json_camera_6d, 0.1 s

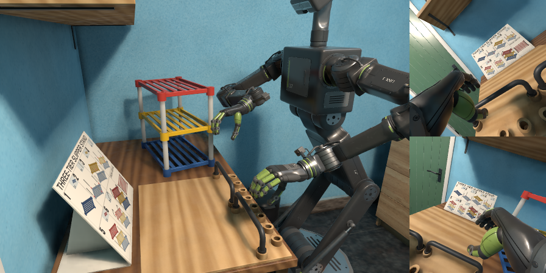R 79 -10 1102, -25 95 -16, -89 -29 -35, 54, tips 15 13 125, 21 82 125, 4 82 125, -13 82 121, -27 84 109. L 171 176 853, -53 83 15, 81 46 37, 53, tips 15 -13 125, 21 -81 125, 4 -81 125, -13 -82 121, -27 -84 109. Base. Camera 591, -2 -94 -34
{"right": {"position": [0.079, -0.010, 1.102], "rotation": [0.382, -0.057, -0.922, -0.890, -0.292, -0.351], "gripper": 0.054, "thumb": [0.015, 0.013, 0.125], "index": [0.021, 0.082, 0.125], "middle": [0.004, 0.082, 0.125], "ring": [-0.013, 0.082, 0.121], "little": [-0.027, 0.084, 0.109]}, "left": {"position": [0.171, 0.176, 0.853], "rotation": [-0.236, -0.318, 0.918, 0.812, 0.455, 0.366], "gripper": 0.053, "thumb": [0.015, -0.013, 0.125], "index": [0.021, -0.081, 0.125], "middle": [0.004, -0.081, 0.125], "ring": [-0.013, -0.082, 0.121], "little": [-0.027, -0.084, 0.109]}, "base": [0.000, 0.000, 0.000]}

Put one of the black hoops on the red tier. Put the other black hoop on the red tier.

{"right": {"position": [0.087, 0.043, 1.107], "rotation": [0.377, -0.069, -0.924, -0.889, -0.305, -0.340], "gripper": 0.054, "thumb": [0.015, 0.012, 0.125], "index": [0.021, 0.082, 0.125], "middle": [0.004, 0.082, 0.125], "ring": [-0.013, 0.082, 0.121], "little": [-0.027, 0.084, 0.109]}, "left": {"position": [0.171, 0.176, 0.853], "rotation": [-0.236, -0.317, 0.919, 0.812, 0.456, 0.365], "gripper": 0.054, "thumb": [0.015, -0.013, 0.125], "index": [0.021, -0.082, 0.126], "middle": [0.004, -0.081, 0.125], "ring": [-0.013, -0.082, 0.121], "little": [-0.028, -0.083, 0.109]}, "base": [0.000, 0.000, 0.000]}
